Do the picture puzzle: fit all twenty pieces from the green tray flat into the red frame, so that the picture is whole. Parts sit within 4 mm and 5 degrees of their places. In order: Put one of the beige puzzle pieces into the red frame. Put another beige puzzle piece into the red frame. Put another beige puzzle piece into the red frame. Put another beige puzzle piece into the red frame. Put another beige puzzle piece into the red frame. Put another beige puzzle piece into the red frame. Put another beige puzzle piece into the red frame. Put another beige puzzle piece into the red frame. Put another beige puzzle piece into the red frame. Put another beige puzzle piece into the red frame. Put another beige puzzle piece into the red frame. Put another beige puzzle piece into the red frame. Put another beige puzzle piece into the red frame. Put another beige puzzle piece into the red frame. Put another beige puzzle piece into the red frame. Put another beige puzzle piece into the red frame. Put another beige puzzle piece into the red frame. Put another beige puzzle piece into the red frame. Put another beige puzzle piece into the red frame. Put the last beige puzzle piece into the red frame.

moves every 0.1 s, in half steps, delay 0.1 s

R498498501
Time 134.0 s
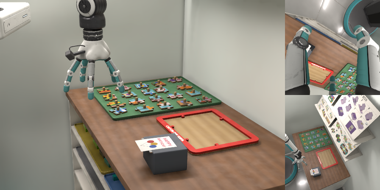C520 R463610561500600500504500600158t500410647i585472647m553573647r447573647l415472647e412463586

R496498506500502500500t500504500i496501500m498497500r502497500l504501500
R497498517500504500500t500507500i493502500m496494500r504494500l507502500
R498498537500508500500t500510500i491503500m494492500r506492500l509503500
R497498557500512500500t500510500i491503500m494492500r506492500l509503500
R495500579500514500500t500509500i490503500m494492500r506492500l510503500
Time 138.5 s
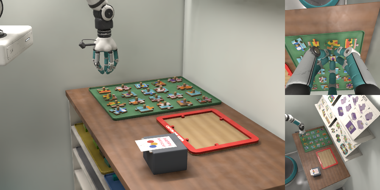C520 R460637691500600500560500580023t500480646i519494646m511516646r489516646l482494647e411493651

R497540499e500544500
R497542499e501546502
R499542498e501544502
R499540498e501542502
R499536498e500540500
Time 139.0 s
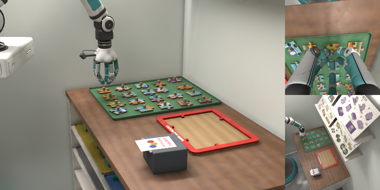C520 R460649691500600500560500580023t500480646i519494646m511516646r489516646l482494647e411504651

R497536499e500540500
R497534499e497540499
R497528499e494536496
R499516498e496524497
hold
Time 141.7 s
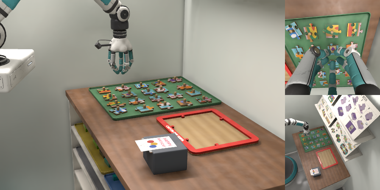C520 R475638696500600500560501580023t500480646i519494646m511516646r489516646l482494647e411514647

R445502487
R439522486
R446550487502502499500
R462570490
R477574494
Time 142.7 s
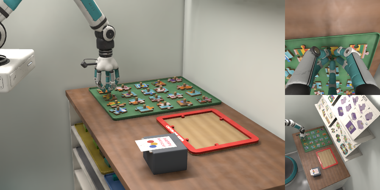C520 R460658693500600500561500580023t500480646i519494646m511516646r489516646l482494647e411516651

hold
R499492498
R499482498
R502462499
R504442500
R518426504
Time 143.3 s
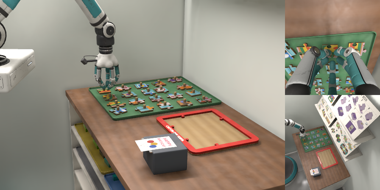C520 R461653693500600500561500580023t500480646i519494646m511516646r489516646l482494647e409514650

R531418509
R547434514
R561464519
R557490516
R544498512
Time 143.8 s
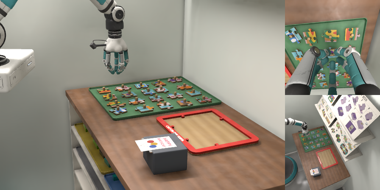C520 R473638697500600500560500580023t500480646i519494646m511516646r489516646l482494647e408512646

R522498504
hold
R499496498
hold
hold
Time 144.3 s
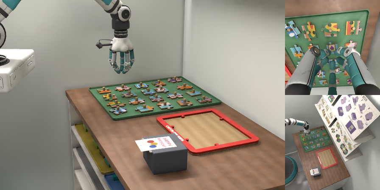C520 R477638698500600500561500580023t500480646i519494646m511516646r489516646l482494647e412515648

R492498497
R481498494
R462498487
R444500481
R436520480
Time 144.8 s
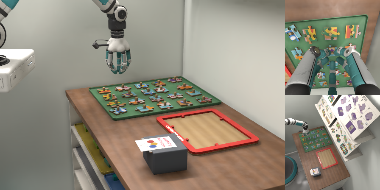C520 R472638696500600500560500580023t500480646i519494646m511516646r489516646l482494647e409513647

R442552482
R458572487
R476576492
R488562495
R493542495
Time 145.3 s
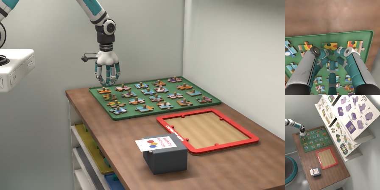C520 R461653693500600500561500580023t500480646i519494646m511516646r489516646l482494647e409513649

R496520497
R497506499
R497500499
hold
hold
R499490498
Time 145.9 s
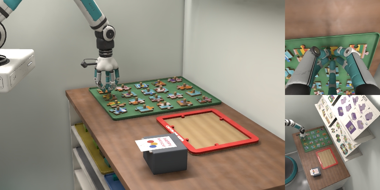C520 R460658693500600500561500580023t500480646i519494646m511516646r489516646l482494647e411516651

R499480498
R502462499
R507442501
R518426504
R531420509
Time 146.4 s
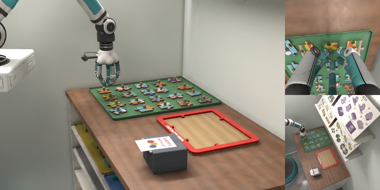C520 R462649694500600500560500580023t500480646i519494646m511516646r489516646l482494647e408513649

R547436513
R560464517
R557490516
R544496512
R523498506
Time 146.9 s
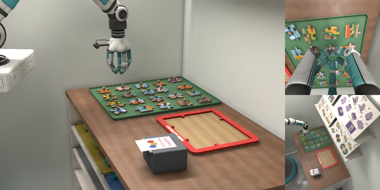C520 R475638698500600500561501580023t500480646i519494646m511516646r489516646l482494647e410513647

hold
hold
hold
R491496496
R481496494
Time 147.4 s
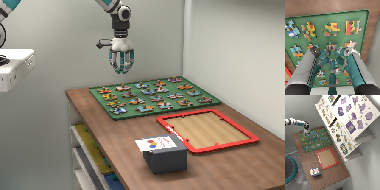C520 R477638698500600500561500580023t500480646i519494646m511516646r489516646l482494647e412515648

R465498488
R445500483
R438520479
R441552480
R457572486
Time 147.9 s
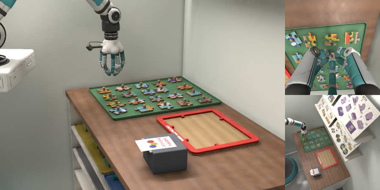C520 R465641695500600500561500580023t500480646i519494646m511516646r489516646l482494647e407510646

R473576491
R486562494
R493542495
R496520497
R497506499
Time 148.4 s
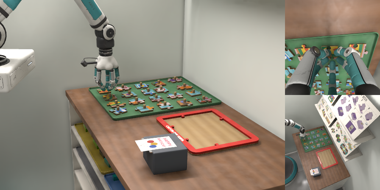C520 R460657693500600500561500580023t500480646i519494646m511516646r489516646l482494647e410516651

R497500499
hold
hold
R499490498
R499480498
R502462499
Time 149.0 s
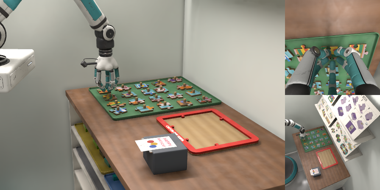C520 R460657693500600500561500580023t500480646i519494646m511516646r489516646l482494647e411516651

R507442501
R518426504
R531420509
R547436513
R560464517
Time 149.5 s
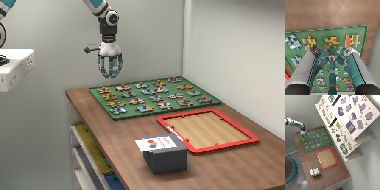C520 R466640695500600500561500580023t500480646i519494646m511516646r489516646l482494647e406510646

R557490516
R544496512
R523498506
hold
hold
